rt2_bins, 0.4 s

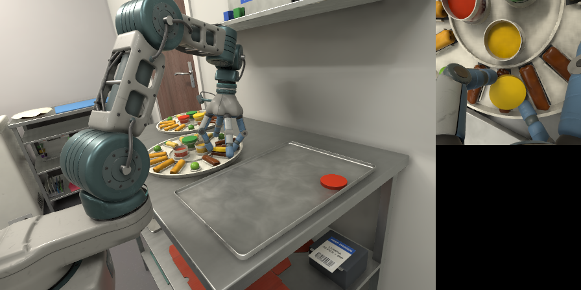R 559 126 36, -25 0 -97, 88 -42 -23, 51, tips 0 -35 158, 121 0 141, 0 35 157, -118 0 143. Base. Camera 187 -472 320, 48 80 -37, 82 -56 -14

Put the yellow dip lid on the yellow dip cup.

0 127 131 143 130 124 133 198 128 128 128 128 128 128 128 128 128 129 128 129 128 128 128
